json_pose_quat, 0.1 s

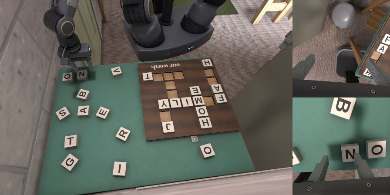R 182 -506 58, 0 1 -100, -25 -97 -2, 53. L 501 200 244, 0 0 -100, 0 -100 0, 110. Base. Camera 697 -434 615, -44 20 -88, 38 92 1
{"right": {"position": [0.182, -0.506, 0.058], "rotation": [0.007, -0.992, 0.128, -0.001], "gripper": 0.053}, "left": {"position": [0.501, 0.200, 0.244], "rotation": [0.000, -1.000, 0.000, 0.001], "gripper": 0.110}, "base": [0.000, 0.000, 0.000]}

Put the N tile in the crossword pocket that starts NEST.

{"right": {"position": [0.173, -0.526, 0.041], "rotation": [0.004, -0.992, 0.128, 0.000]}}
